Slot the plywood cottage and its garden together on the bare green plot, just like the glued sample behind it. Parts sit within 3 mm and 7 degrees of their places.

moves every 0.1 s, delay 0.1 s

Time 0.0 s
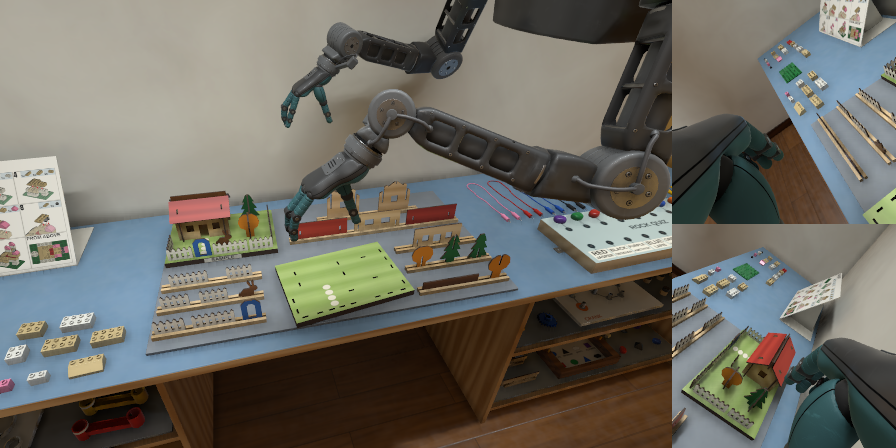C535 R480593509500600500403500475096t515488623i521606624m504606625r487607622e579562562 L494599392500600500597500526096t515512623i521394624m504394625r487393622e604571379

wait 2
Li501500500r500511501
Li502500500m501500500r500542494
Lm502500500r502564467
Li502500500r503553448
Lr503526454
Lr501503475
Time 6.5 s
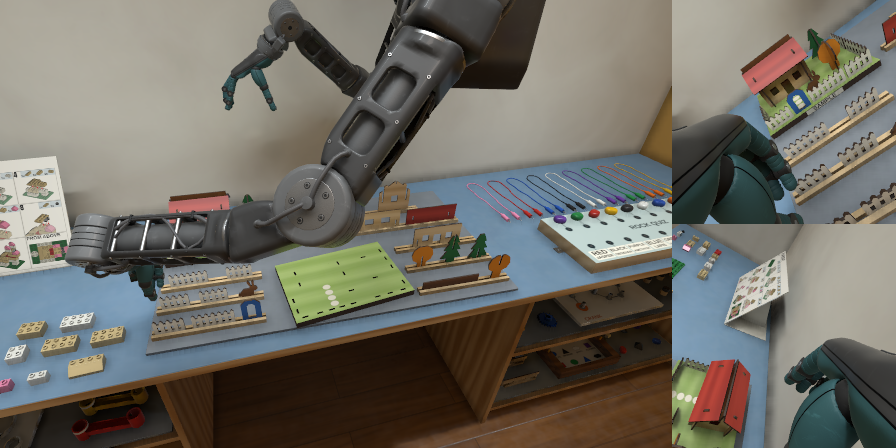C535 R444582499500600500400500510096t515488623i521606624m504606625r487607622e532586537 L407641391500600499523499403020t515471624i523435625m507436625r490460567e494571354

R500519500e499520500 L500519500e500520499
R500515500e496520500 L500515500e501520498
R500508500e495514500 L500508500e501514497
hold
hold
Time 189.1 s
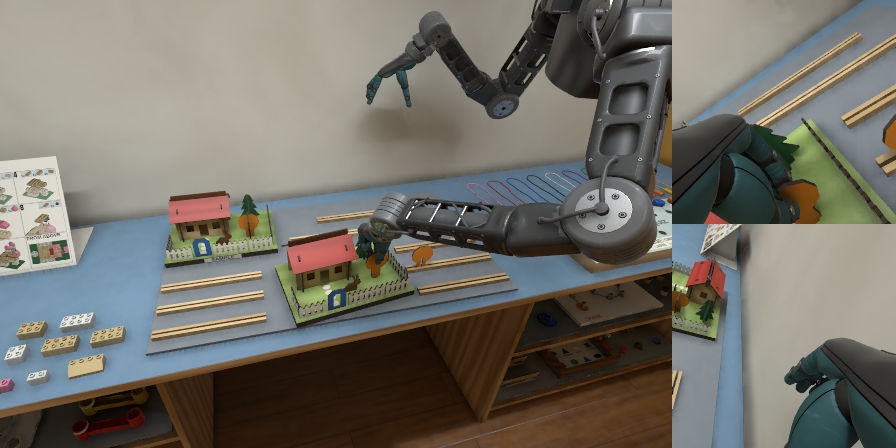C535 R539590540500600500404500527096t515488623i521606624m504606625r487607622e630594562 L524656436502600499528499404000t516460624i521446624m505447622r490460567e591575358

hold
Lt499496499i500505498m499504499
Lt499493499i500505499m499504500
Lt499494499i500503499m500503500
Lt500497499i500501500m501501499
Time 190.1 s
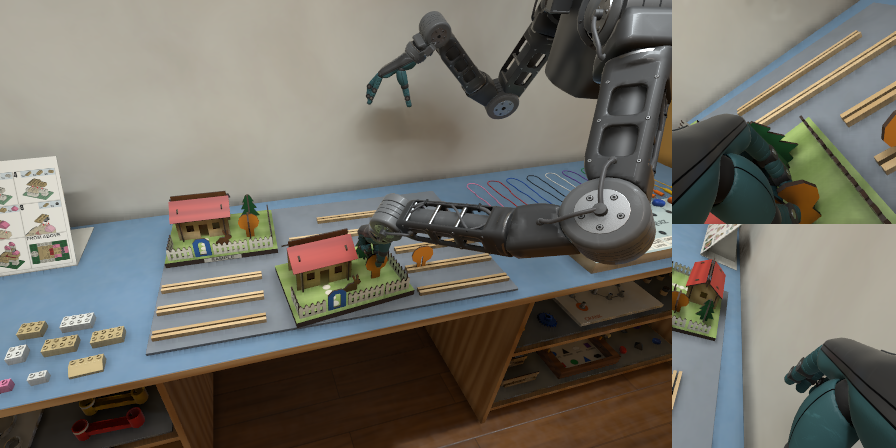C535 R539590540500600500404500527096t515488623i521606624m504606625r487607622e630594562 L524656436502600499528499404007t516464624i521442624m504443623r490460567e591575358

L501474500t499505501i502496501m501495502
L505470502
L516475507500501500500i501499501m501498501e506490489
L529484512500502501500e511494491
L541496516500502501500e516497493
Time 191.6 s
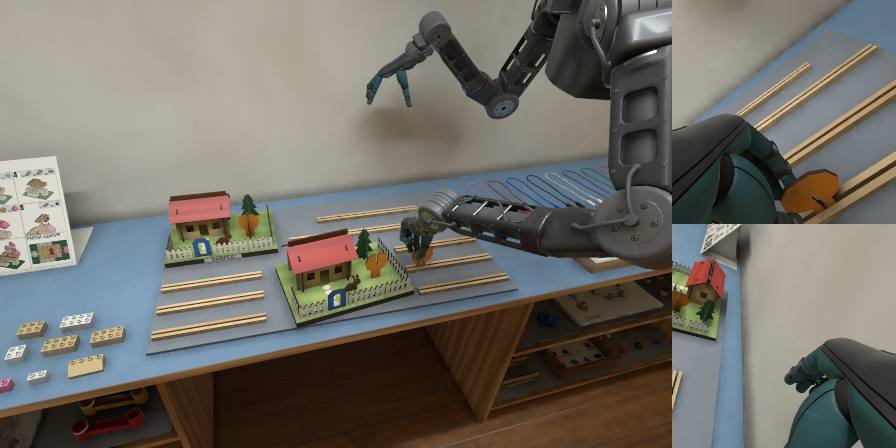C535 R539590540500600500404500527096t515488623i521606624m504606625r487607622e630594562 L551659447499600499523500403020t515470625i524436626m506436625r490460567e602576355

hold
L500500500t505493500i498505499m498504500
hold
Lt505492500i498505499m498504500
Lt502492499i499505499
Lt501494499i499505499
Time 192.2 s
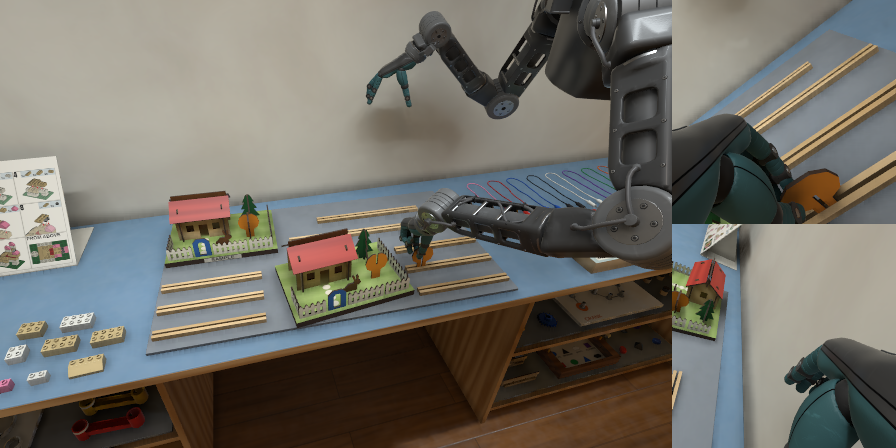C535 R539590540500600500404500527096t515488623i521606624m504606625r487607622e630594562 L551659447499600500523500403008t520463625i522441625m504440625r490460567e602576355

Li500506499
Lt501496499i500506498
Lt501494498i500507497
Lt501492497i499507497
Lt502492497i499507497
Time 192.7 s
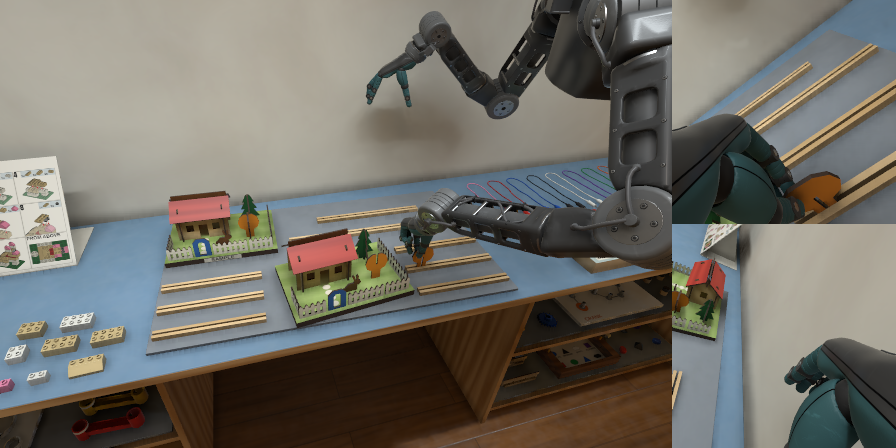C535 R539590540500600500404500527096t515488623i521606624m504606625r487607622e630594562 L551659447499600500523500403003t520460624i522445624m504440625r490460567e602576355

Lt502491496
Lt502489496
L500499500
L500492500
L499484500500499500500
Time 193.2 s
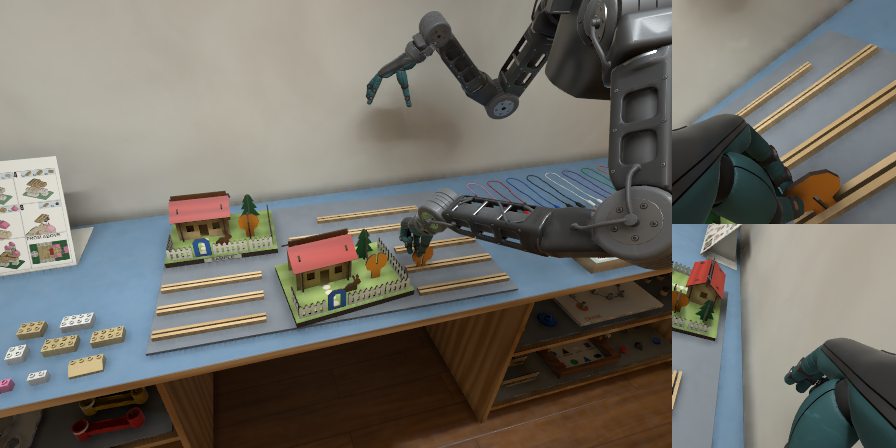C535 R539590540500600500404500527096t515488623i521606624m504606625r487607622e630594562 L551658447499600500523500403001t521459624i521444624m504440625r490460567e602576355

L497480498500495500500
L496480497500491500500
L494482496500486500500
L492484495500483500500
L491486495501482500500
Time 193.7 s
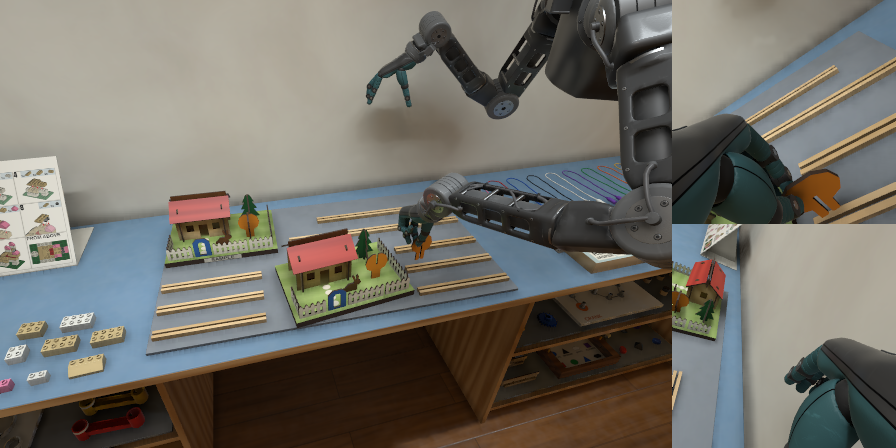C535 R539590540500600500404500527096t515488623i521606624m504606625r487607622e630594562 L549648445499600500538500408001t521458624i521444624m504440625r490460567e605574352

L491487495501482501500
L491488494500482501500
L491489494500481500500e527511513
L491490494500481500500e527513516
L491491495500482500500
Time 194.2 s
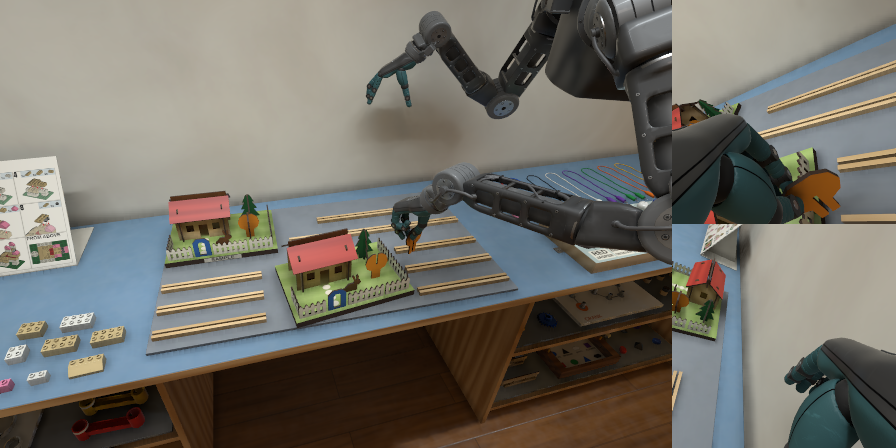C535 R539589540500600500404500527096t515488623i521606624m504606625r487607622e630594562 L544642442499600501567501426001t521458624i521444624m504440625r490460567e617577356

L491491494500482501500
L490490494500482501500
L491491495500482500500
L490491495500481500500
L491491495501481501500
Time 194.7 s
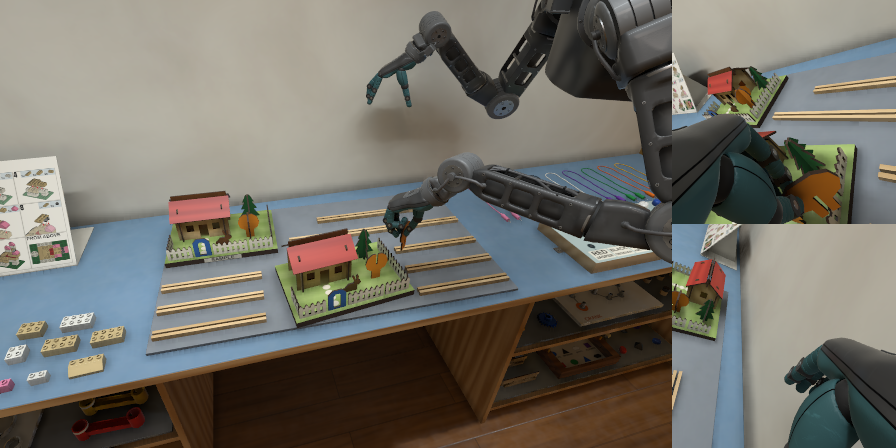C535 R539590540500600500404500527096t515488623i521606624m504606625r487607622e630594562 L538636438498600501590502456001t521458624i521444624m504440625r490460567e630585368

L491491494500482501500
L491492494500482500500
L490492495500482501500
L490492495500482501500
L491493494500481500500
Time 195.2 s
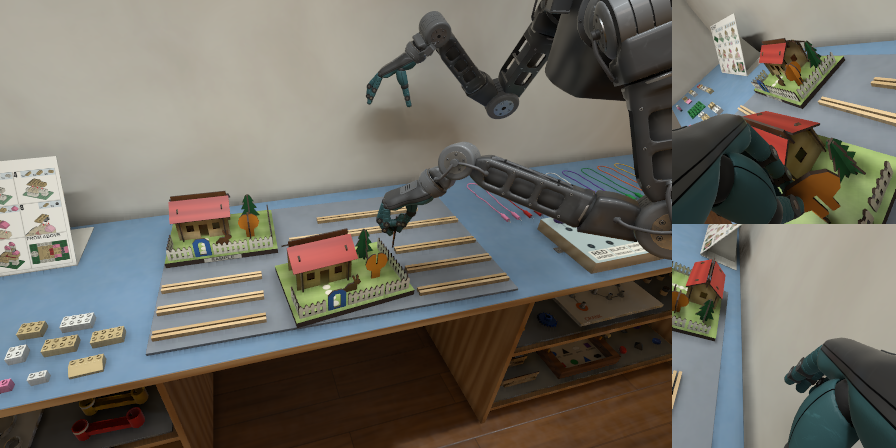C535 R539590540500600500404500527096t515488623i521606624m504606625r487607622e630594562 L534632435497600501599503486001t521458624i521444624m504440625r490460567e635590380

L491494494500481500500
L491495495500482500500e497507520
L491496495500482500500e490506510
L491497494500482501500e486505504
L492500495500484501500e486504500
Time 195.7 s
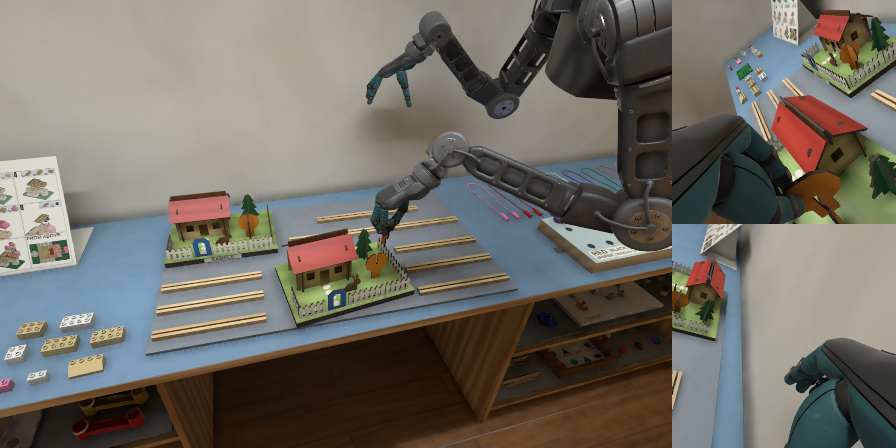C535 R539590540500600500404500527096t515488623i521606624m504606625r487607622e631594562 L529629432497600501598503520001t521458624i521444624m504440625r490460567e634595391

L493504496500488500500e486503497
L495508497500492500500e489501495
L498510499500496500500e493499494
L500508500e497499495
hold
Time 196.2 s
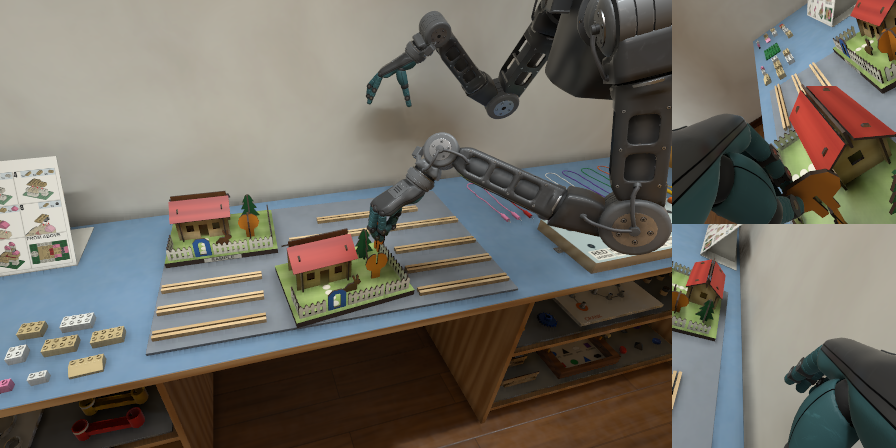C535 R539589540500600500404500527096t515488623i521606624m504606625r487607622e630594562 L527633431496600500593504536001t521458624i521444624m504440625r490460567e628596390

hold
hold
L500501499500500499500
L500502499501500498500
L499503499501501498500
L499504499501501498500
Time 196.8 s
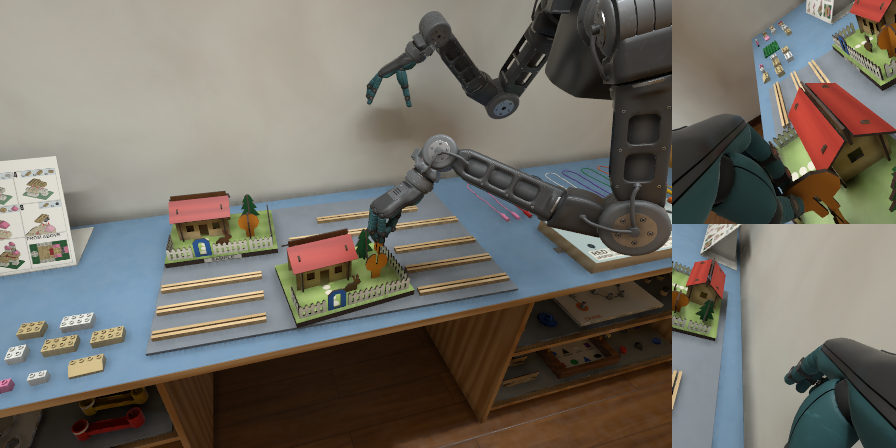C535 R539590540500600500404500527096t515488623i521606624m504606625r487607622e630594562 L527634430498600501593502536001t521458624i521444624m504440625r490460567e628596389

L500503499
L500502500
L500505500
L500507500
L501506500
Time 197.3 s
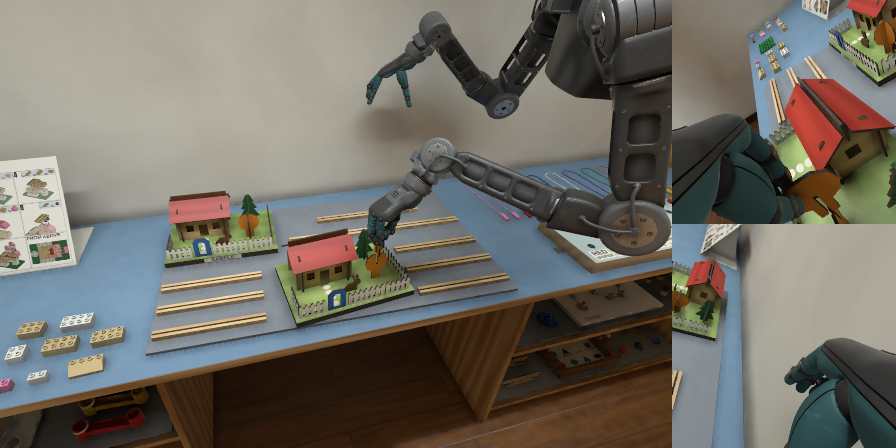C535 R539590540500600500404500527096t515488623i521606624m504606625r487607622e630594562 L527635430499600501594500535001t521458624i521444624m504440625r490460567e627596389

hold
hold
hold
L500507500
L500515501
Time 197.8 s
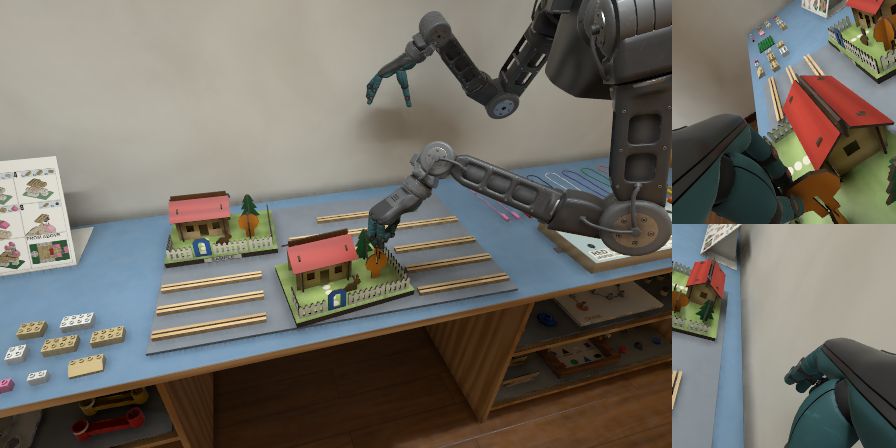C535 R539590540500600500404500527096t515488623i521606624m504606625r487607622e630594562 L527637430499600501594500535001t521458624i521444624m504440625r490460567e628596389

L500517501
L500515500
L500515499
L500516499
L500518500
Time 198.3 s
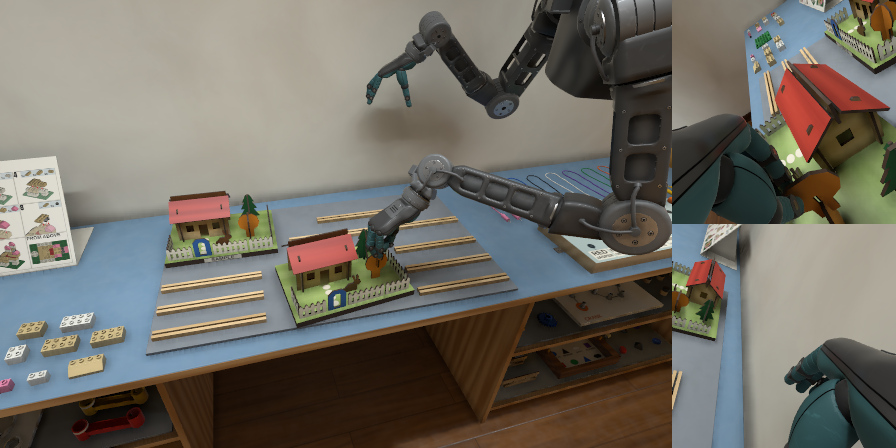C535 R539590540500600500404500527096t515488623i521606624m504606625r487607622e630594562 L527646430499600501594500535001t521458624i521444624m504440625r490460567e629596390

L500519500
L501517500
L501514500e498500498
L500509499e498500498
Le499500499
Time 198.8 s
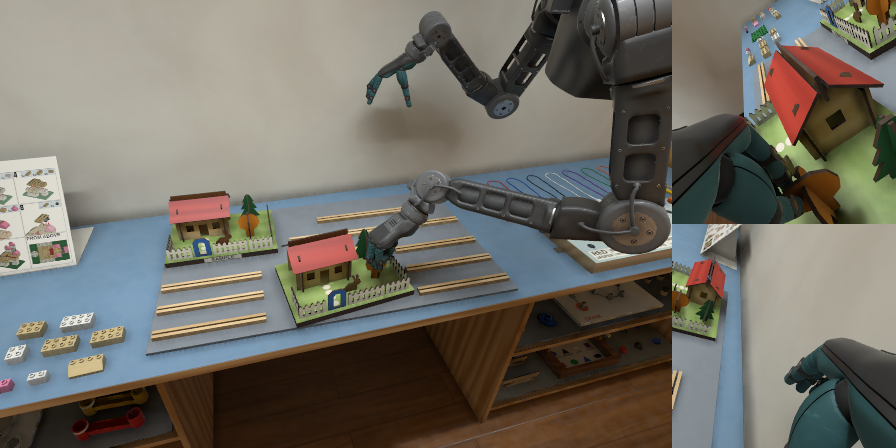C535 R539590540500600500404500527096t515488623i521606624m504606625r487607622e630594562 L527654430499600501594500535001t521458624i521444624m504440625r490460567e629596390

hold
hold
hold
hold
Lt500499500i500503499
Lt500501500i500501500
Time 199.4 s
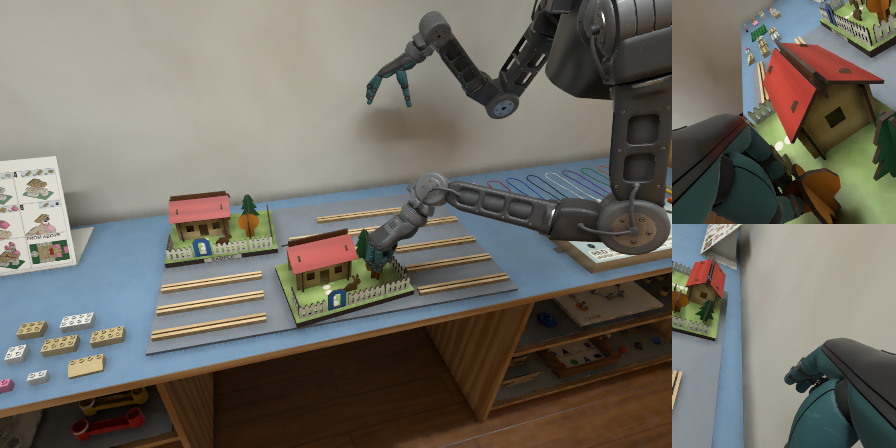C535 R539590540500600500404500527096t515488623i521606624m504606625r487607622e630594562 L527655430499600502594500535001t521458624i521444624m504440625r490460567e628596390

Lt500502500i500498500m500498500
Lt500503500i500495500m500495500
Lt499509500i500492500m500495500
L500499501t497509500i501492501m501497500
L500493501t496507500i502497501m502499500
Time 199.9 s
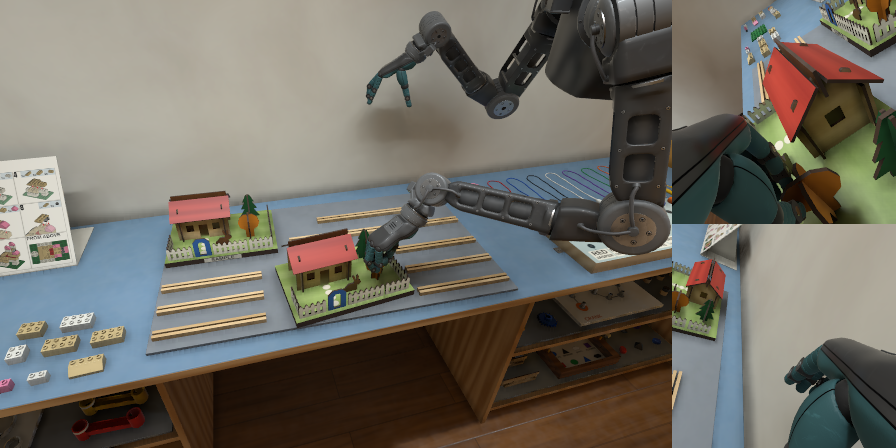C535 R539590540500600500404500527096t515488623i521606624m504606625r487607622e630594562 L527655430499600501594500535016t520467624i522437624m504435625r490460567e628596390

L500485500t496504500
L500476500i501501500
L503469499t498501500
L512465497
L522465494
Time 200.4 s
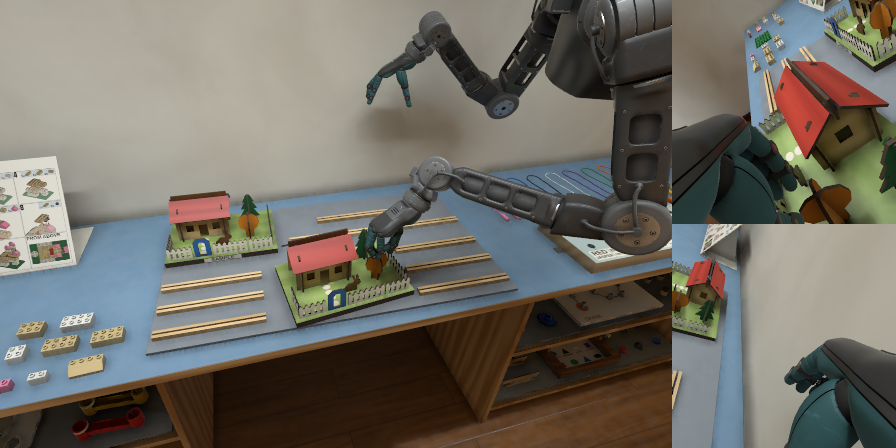C535 R539589540500600500404500527096t515488623i521606624m504606625r487607622e630594562 L529641430499600502594500535020t515470624i523436625m506435625r490460567e631595389

L527470493e521489486
L527477493e521488486
L521484494
L514490496
hold
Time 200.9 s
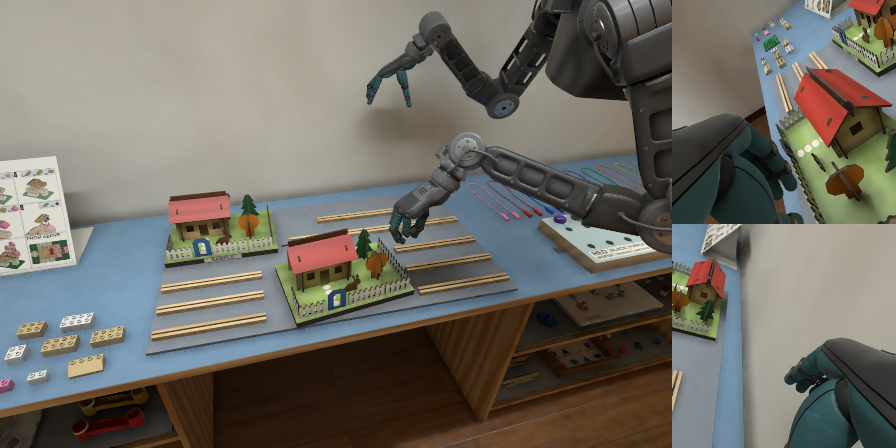C535 R539590540500600500404500527096t515488623i521606624m504606625r487607622e631594562 L540630427499600501594500535020t515470624i523436625m506435625r490460567e639590384

L501499500
hold
hold
hold
hold
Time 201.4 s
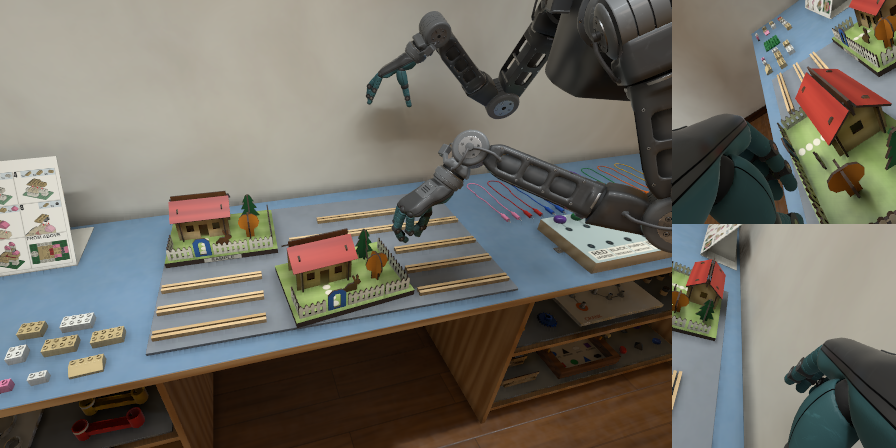C535 R539590540500600500404500527096t515488623i521606624m504606625r487607622e631594562 L541630427499600501594500535020t515470624i523436625m506435625r490460567e641590383

hold
hold
hold
